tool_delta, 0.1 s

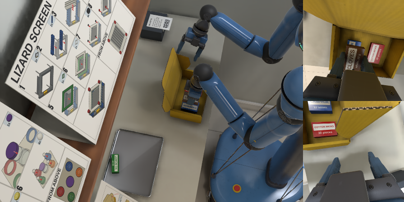R 115 1527 1037, -38 86 -35, -92 -31 25, 76. L 125 1528 814, -14 99 6, 27 -2 96, 44. Base. Camera 2506, -3 89 46, 100 3 0

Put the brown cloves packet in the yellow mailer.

R500500500500500500500 L500552505502495500496 B500500500
